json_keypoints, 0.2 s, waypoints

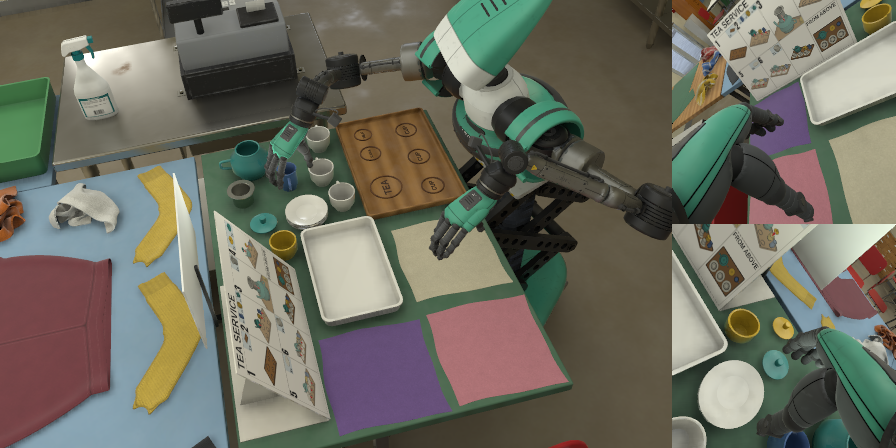R 610 -99 153, -2 0 -100, 96 28 -2, 88, tips 15 -4 124, 21 99 125, 4 99 125, -12 99 122, -28 98 106. L 400 331 213, 0 1 -100, -100 0 0, 96, tips 15 12 123, 21 -106 124, 4 -106 125, -13 -107 122, -28 -104 102. Base. Camera 968 1095 1282, -24 -64 -73, -90 43 -7
{"right": {"points": [612.4, -99.4, 272.7, 558.3, -114.1, 153.6, 661.9, -84.2, 151.7], "thumb": [15.2, -4.1, 124.5], "index": [21.0, 98.8, 125.4], "middle": [4.0, 98.8, 125.3], "ring": [-12.4, 99.0, 121.6], "little": [-27.7, 97.6, 105.9]}, "left": {"points": [399.3, 330.6, 332.7, 341.7, 331.5, 212.5, 457.7, 331.4, 212.9], "thumb": [15.1, 12.0, 123.1], "index": [21.1, -105.7, 124.2], "middle": [4.0, -106.2, 125.3], "ring": [-12.5, -106.9, 121.6], "little": [-28.1, -104.4, 102.2]}, "base": [0.0, 0.0, 0.000]}

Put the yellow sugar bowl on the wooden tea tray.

{"right": {"points": [658.4, -32.0, 263.0, 605.2, -46.7, 143.5, 709.1, -16.3, 142.5], "thumb": [15.2, -4.2, 124.4], "middle": [4.0, 99.5, 125.3], "ring": [-12.5, 99.1, 121.7], "little": [-28.0, 99.1, 105.6]}, "left": {"points": [399.1, 331.4, 333.8, 341.1, 331.3, 213.8, 457.1, 331.4, 213.8]}, "base": [0.3, -0.3, 0.000]}
